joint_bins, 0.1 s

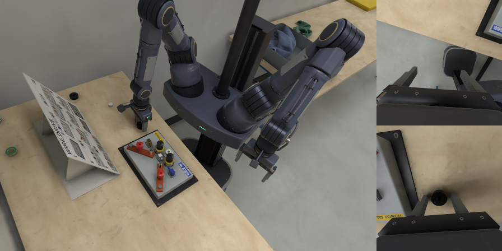R joints -30 47 -33 131 21 10 -2, 326 -175 866, 0 0 -100, -23 -97 0, 58. L joints -10 -5 -36 138 -32 41 -2, 240 330 994, 0 0 -100, 0 -100 0, 110. Torso joints 586. Base. Camera 834 376 1791, -55 -33 -77, -65 75 15

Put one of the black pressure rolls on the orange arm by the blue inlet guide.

128 128 128 128 128 128 128 63 128 128 128 128 128 128 128 255 128 128 128 128
